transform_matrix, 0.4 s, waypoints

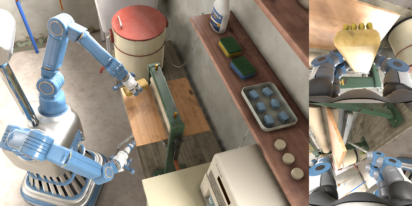R 526 -61 840, 23 79 -57, -20 -54 -82, 71, tips 0 -72 116, 15 22 118, -15 22 118. L 452 293 937, 32 33 -89, -73 69 -1, 45, tips 0 34 115, 15 -34 117, -15 -34 117. Camera 784 -669 2163, -13 58 -80, 97 26 3
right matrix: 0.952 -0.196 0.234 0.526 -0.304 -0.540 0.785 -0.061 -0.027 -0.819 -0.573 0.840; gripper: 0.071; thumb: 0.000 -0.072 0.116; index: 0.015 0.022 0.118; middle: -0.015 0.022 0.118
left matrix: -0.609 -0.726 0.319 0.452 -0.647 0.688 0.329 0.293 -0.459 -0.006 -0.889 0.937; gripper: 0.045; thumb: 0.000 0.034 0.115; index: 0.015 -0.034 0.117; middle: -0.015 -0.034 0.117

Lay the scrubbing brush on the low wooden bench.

right matrix: 0.791 -0.463 0.399 0.555 -0.577 -0.349 0.738 -0.052 -0.202 -0.815 -0.544 0.826
left matrix: -0.712 -0.603 0.361 0.380 -0.538 0.798 0.272 0.414 -0.452 0.000 -0.892 0.896; gripper: 0.030; thumb: 0.000 0.019 0.109; index: 0.015 -0.020 0.113; middle: -0.015 -0.020 0.113
